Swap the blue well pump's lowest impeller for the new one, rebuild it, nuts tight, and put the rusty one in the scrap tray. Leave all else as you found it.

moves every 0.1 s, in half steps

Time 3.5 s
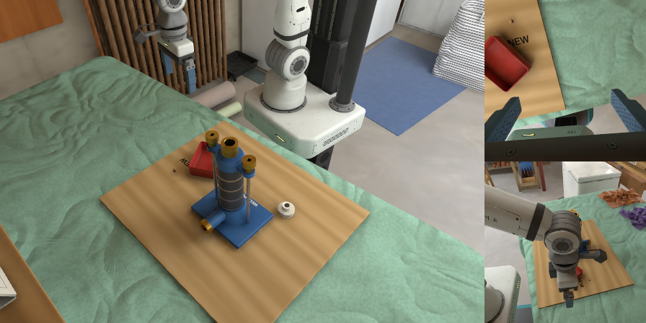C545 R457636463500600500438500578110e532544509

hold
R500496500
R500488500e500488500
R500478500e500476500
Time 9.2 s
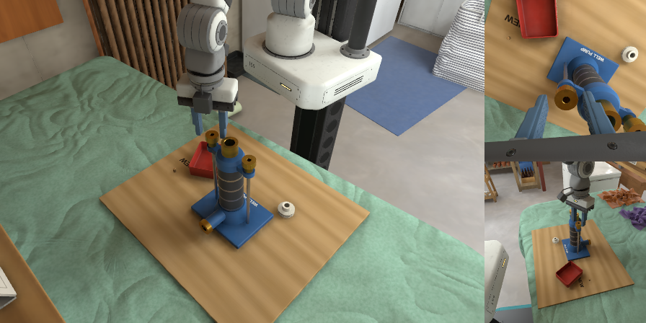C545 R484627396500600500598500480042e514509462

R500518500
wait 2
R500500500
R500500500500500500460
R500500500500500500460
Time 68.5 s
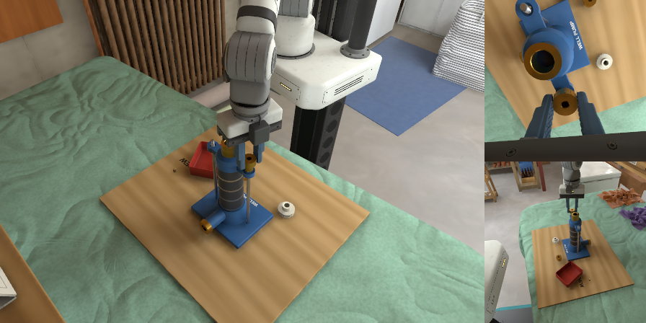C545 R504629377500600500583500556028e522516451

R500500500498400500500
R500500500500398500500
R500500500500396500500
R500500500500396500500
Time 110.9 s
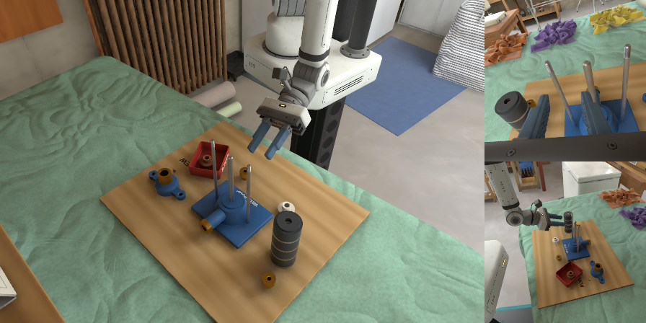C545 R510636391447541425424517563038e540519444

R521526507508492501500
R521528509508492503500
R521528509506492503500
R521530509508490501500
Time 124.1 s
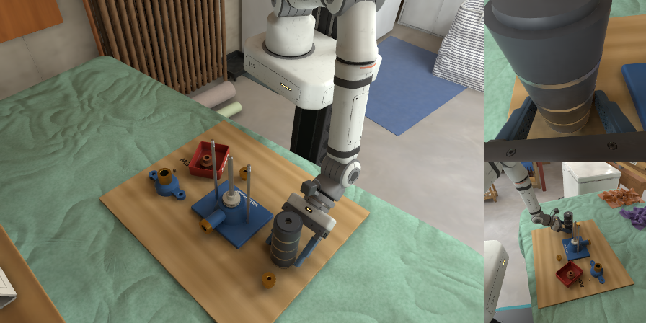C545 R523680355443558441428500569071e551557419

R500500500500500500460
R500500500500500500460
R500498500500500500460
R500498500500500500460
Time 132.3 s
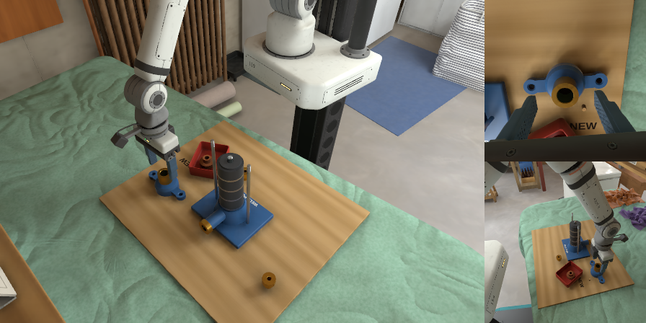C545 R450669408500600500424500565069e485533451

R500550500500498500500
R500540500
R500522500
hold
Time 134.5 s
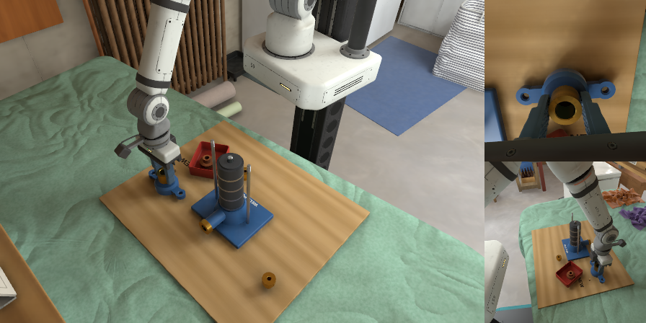C545 R449674408500600500423500564036e483537448

R502410500500502500500
R506394499
R508388497500502500500
R513390494500502500500
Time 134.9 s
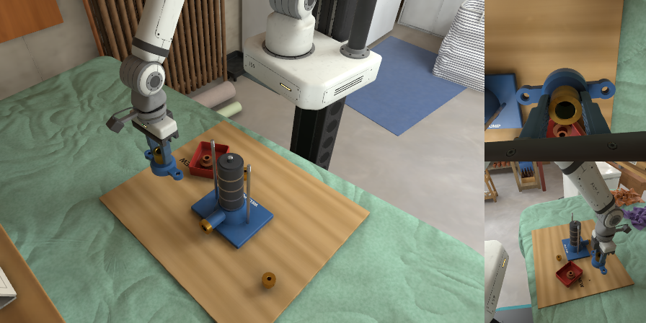C545 R450653408500600500424500565036e490524456

R517390492500502500500
R527394488500502500500
R536398483500504500500
R551408475
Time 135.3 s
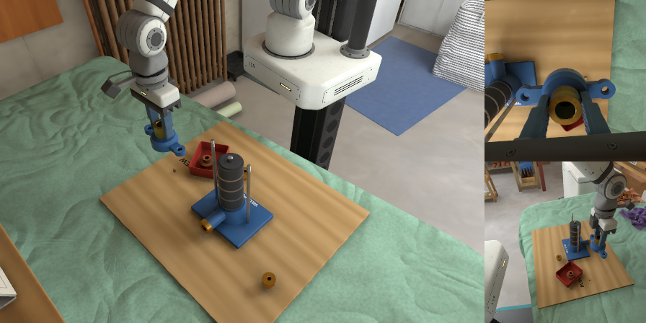C545 R456630405500600500425500567036e500513464

R566422467500502500500
R578438461
R585448458498502500500
R589460456
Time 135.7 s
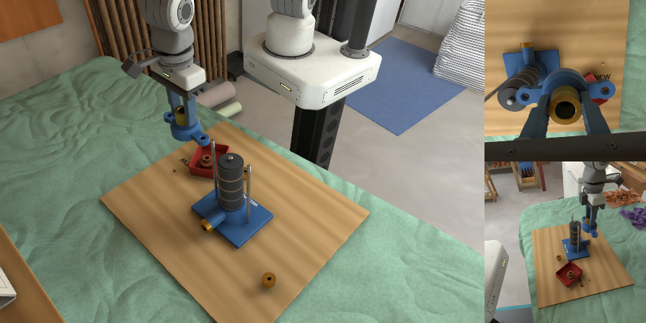C545 R472616397500600500426500568036e511508466

R593474455500502500500
R585490456
R572508464500502498500
R549522477
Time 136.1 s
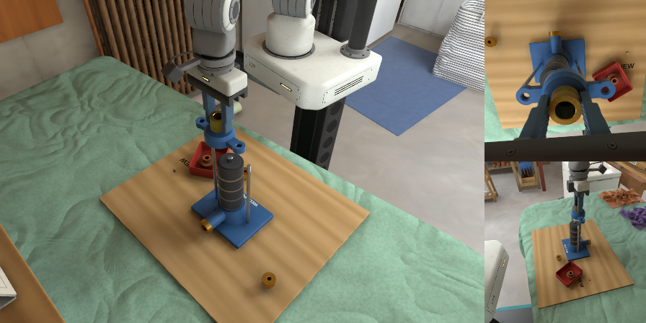C545 R490614388500600500427500569036e519508463

R523532491
R508528497
hold
hold
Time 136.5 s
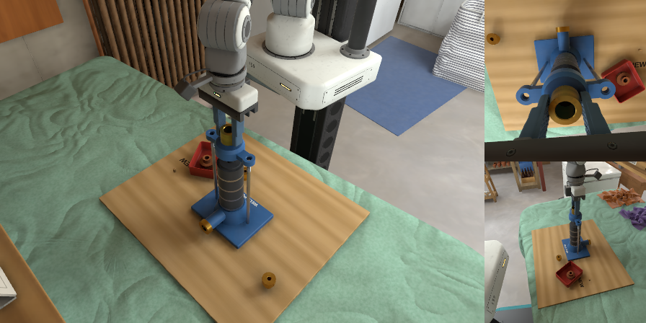C545 R494620386501600500428500569036e519510460

hold
hold
R500506502
R500516502
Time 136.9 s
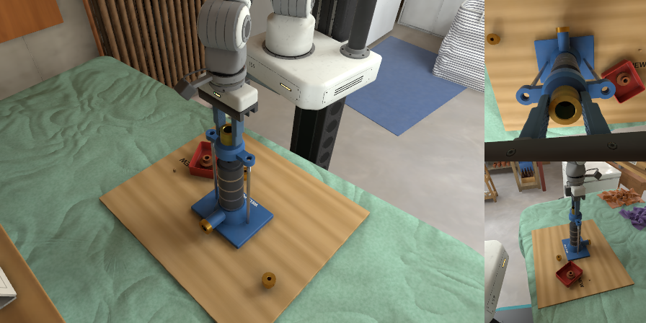C545 R494621386500600500428500569036e519510460

R500520502
R500518500
R500518500
R500518502
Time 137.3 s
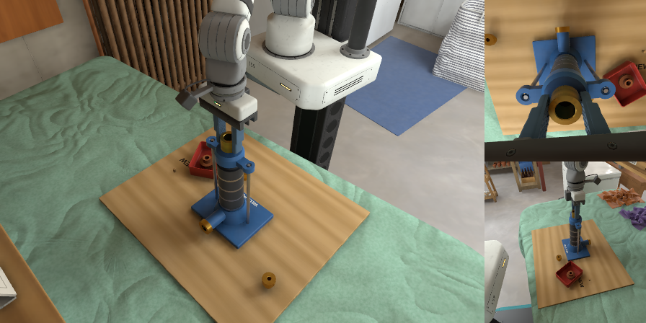C545 R494626386500600500428500569036e518511458

R500516502
R500514502
R500508502
hold
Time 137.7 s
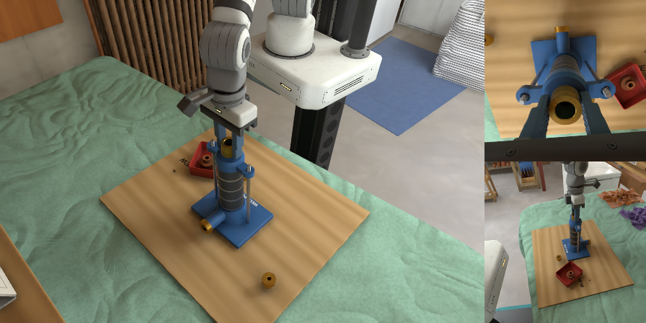C545 R494629386500600500428500569036e517512456

hold
R500502500500500500512
hold
R500500500
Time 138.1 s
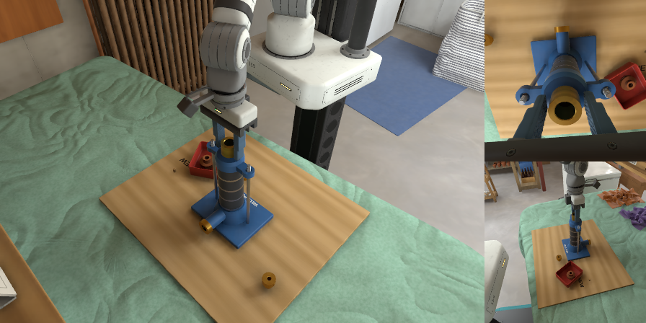C545 R494629386500600500427500569048e517513456

R500496500
R500480502
R500460502
R502440500
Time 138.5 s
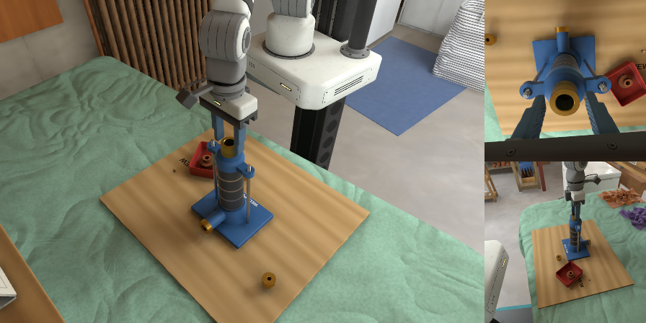C545 R494623386500600500428500569048e518511458

R503430496500498500500
R508440485500494500500
R512462472500490500500
R520492455502486500500
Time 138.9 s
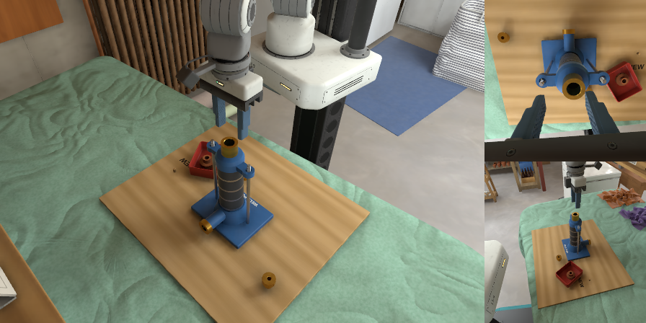C545 R496613382500600500424500565048e520509461

R526516440500482500500
R531538429500480500500
R533554427500476500500
R531568429500476500500
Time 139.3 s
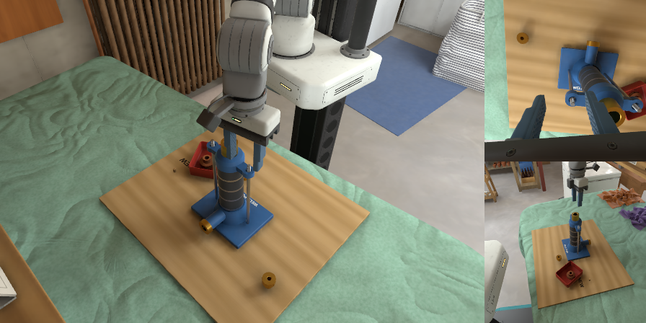C545 R502622367500600501414500551048e521517449

R528574436498476500500
R526578442498476500500
R525582446498476500500
R523586446498476500500
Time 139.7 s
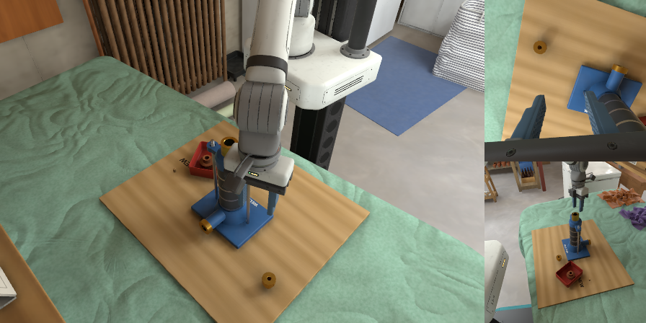C545 R508640354500600500406500535048e522531435

R522588451500476500500
R520588453500476498500
R520588455498476498500
R519584459498480500500
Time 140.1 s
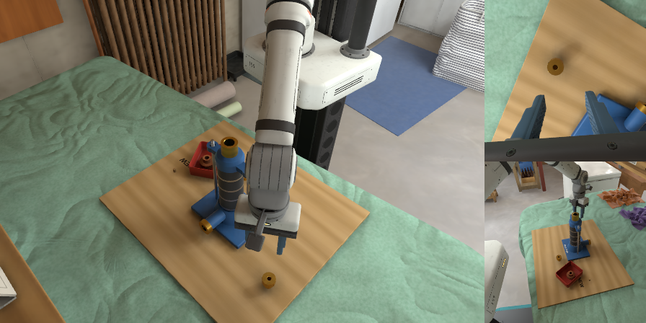C545 R513659344500600500402500518048e523548423

R517578463498486500500
R511562474498492500500
R506544485
R503522494
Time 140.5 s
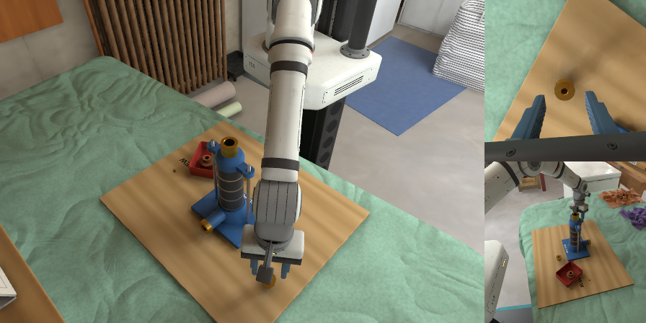C545 R515672339500600500401500512048e525561417

R502508498500500500500
hold
hold
R500516502500500500494
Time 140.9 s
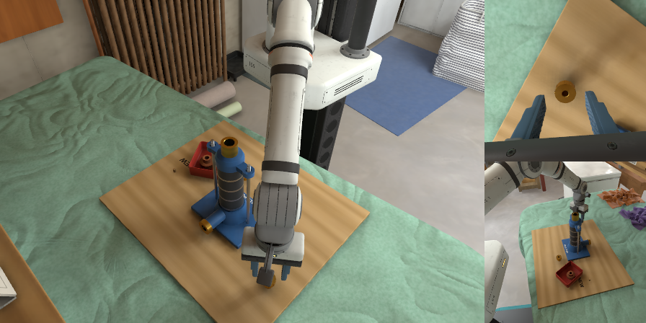C545 R515672339500600500401500512048e525563417

R500536502
R500542502
R500532500
R500516500
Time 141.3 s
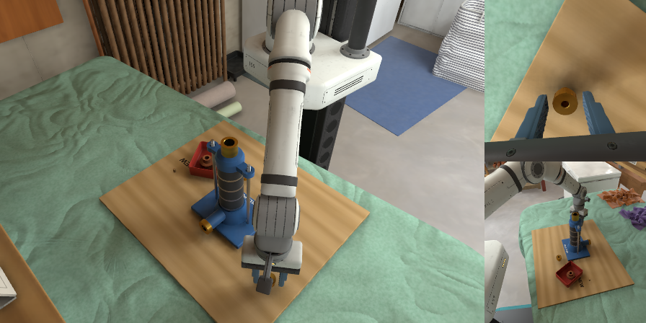C545 R515680339500600500401500512042e524568416

hold
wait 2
R500500500500500500460
R500500500500500500460
R500500500500500500460
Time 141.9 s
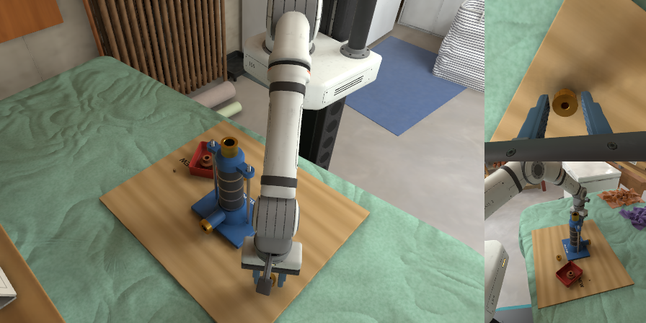C545 R515681339500600500401500512034e524568415

R500498500500500500466
hold
hold
R500490502
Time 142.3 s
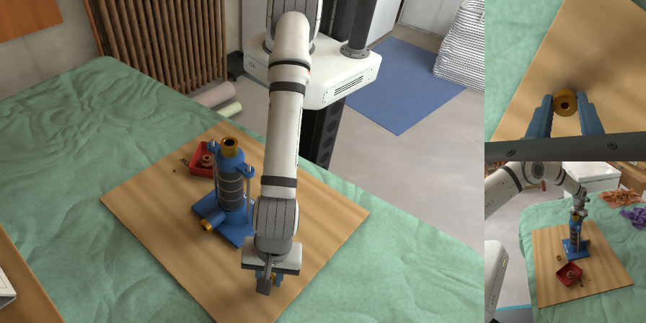C545 R515680339500600500401500512028e524568415

R500472502
R501450504500482500500
R499432508500452500500
R496420515500426500500
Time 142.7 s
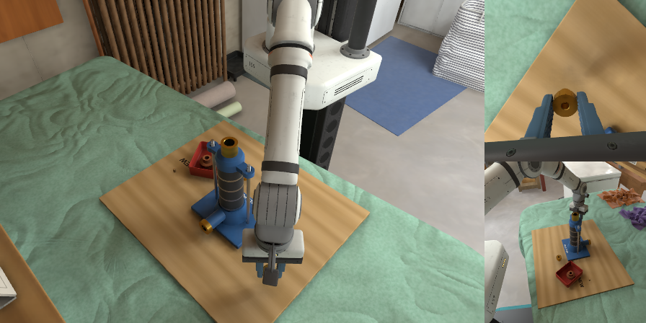C545 R515671340500600500400500496028e525561418

R493416523500412500500
R492416529500404500500
R490418534500402500500
R489420536500402500500
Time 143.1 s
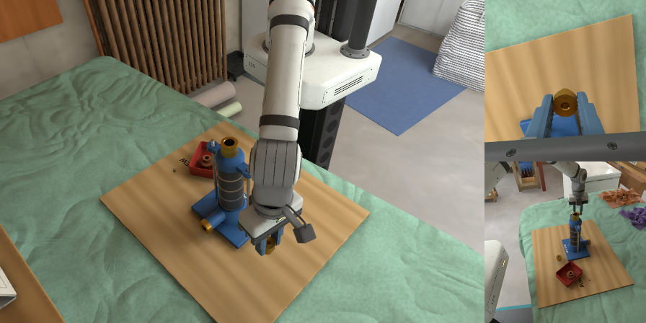C545 R513655345500600500421500439028e524545425

R489422538500404500500
R488422542500404500500
R488424544502402500500
R486428548502402500500
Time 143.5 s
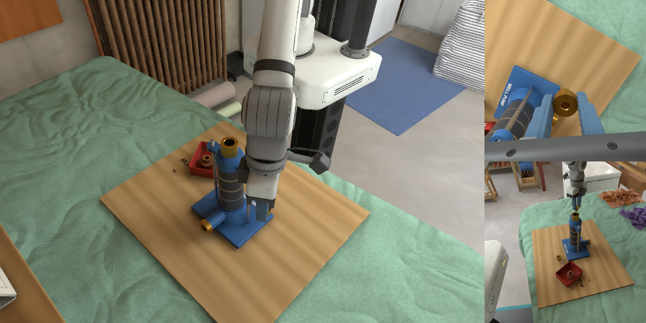C545 R510636355500600500491500400028e524530435

R485434554500402500500
R482442563500404500500
R481452567500408500500
R481468565500428500500
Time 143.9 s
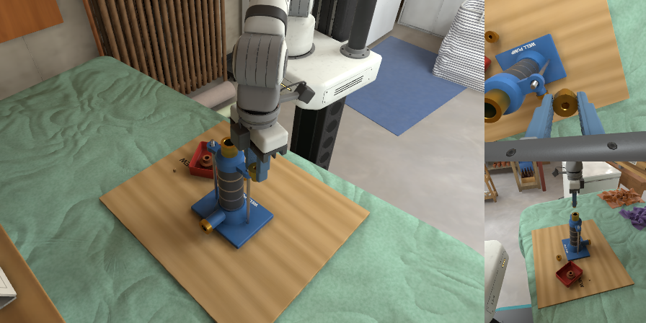C545 R507623368500600500558500419028e523518447

R481484557500460500500
R488498542500484500500
R495514521
R499518506
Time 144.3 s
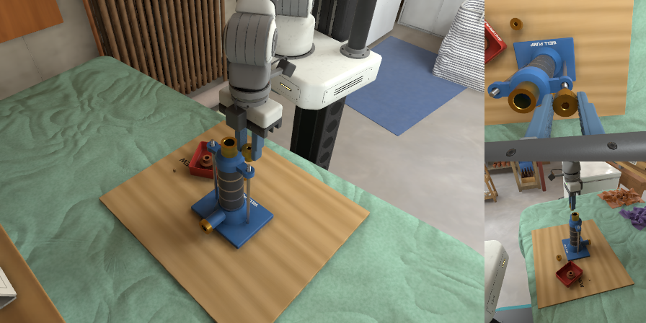C545 R504622377500600499573499431028e522513454

R500510500
hold
hold
hold
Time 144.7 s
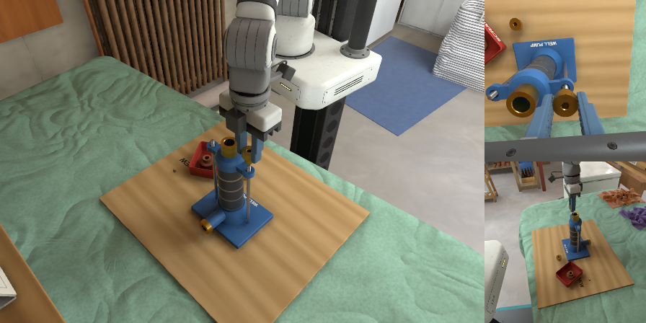C545 R504624377500600500573500431028e522514453

R500506500
R500514500
R500516500
R500514500
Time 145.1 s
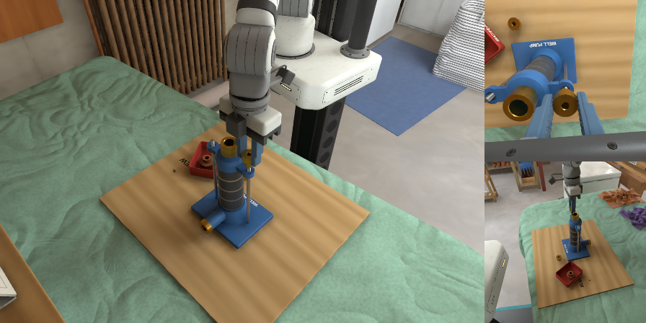C545 R504626377500600500572500431028e522514452

hold
hold
hold
R500504500500506500500
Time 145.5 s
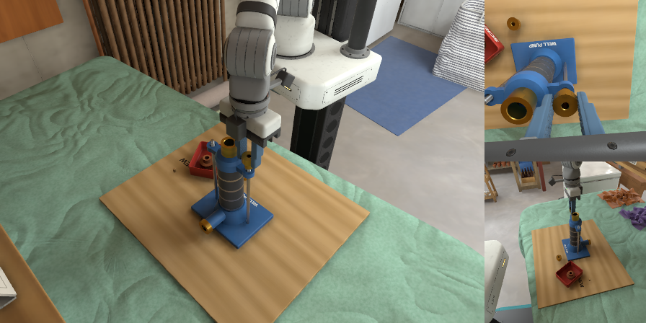C545 R504627377500600500572500431028e522515452

R500510500500518500500
R500508500500552500500
R500502500500584500500
R500500500500600500500
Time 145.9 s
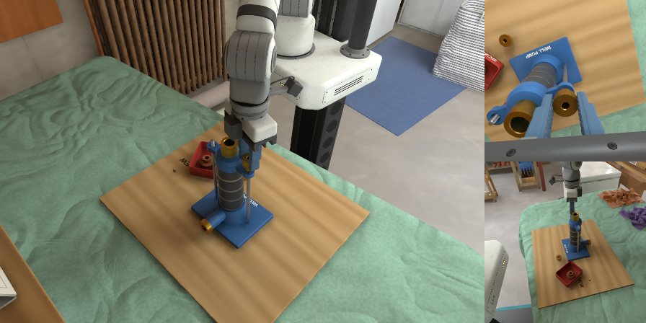C545 R504629377500600500543500410028e522515451

R500500500502602500500
R500500500502604500500
R500500500500604500500
R500500500500602500500
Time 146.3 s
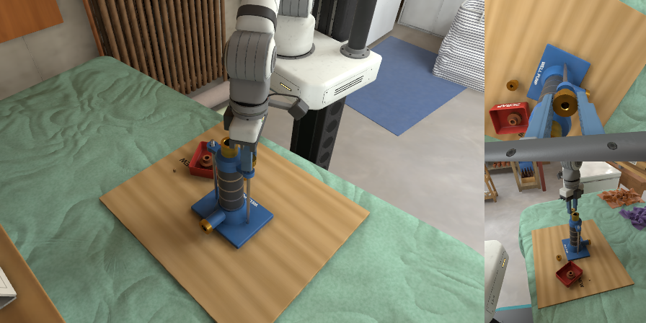C545 R504629377500600499467500406028e522515451

R500500500502602500500
R500500500502604500500
R500500500502604500500
R500500500502604500500
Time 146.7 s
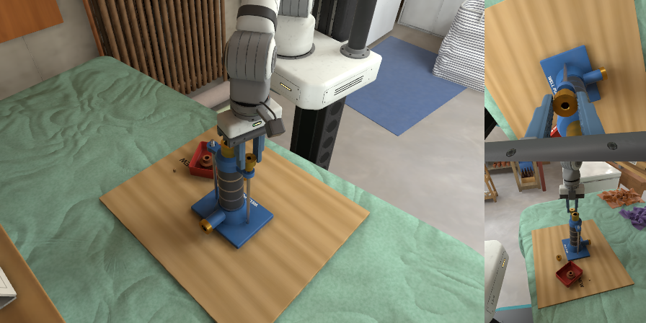C545 R504629377500600500410500456028e522515451

R500500500502604500500
R500500500500604500500
R500500500500602500500
R500500500500602500500
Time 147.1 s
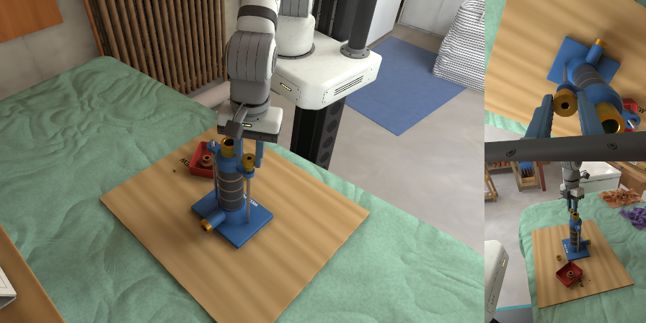C545 R504629377500600500405500531028e522515451

R500500500500604500500
R500500500500604500500
R500500500500604500500
R500500500500604500500
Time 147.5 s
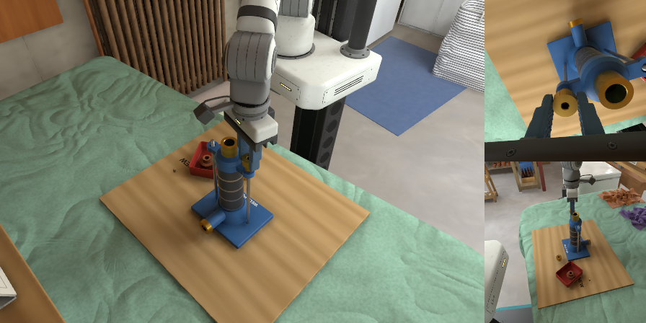C545 R504629377500600500455500589028e522515451

R500500500500602500500
R500500500500602500500
R500500500500604500500
R500502500500604500500
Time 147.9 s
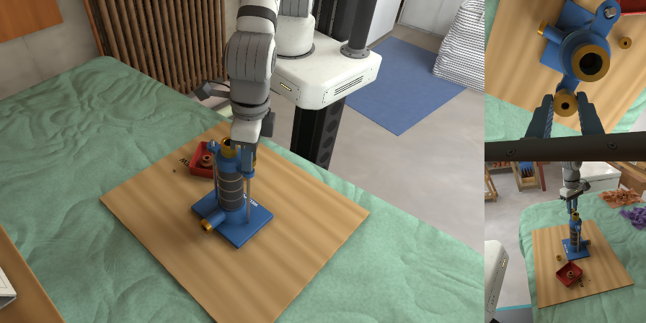C545 R504629377500600500530500595028e522515451

R500502500500604500500
R500502500500604500500
R500502500500602500500
R500502500500602500500
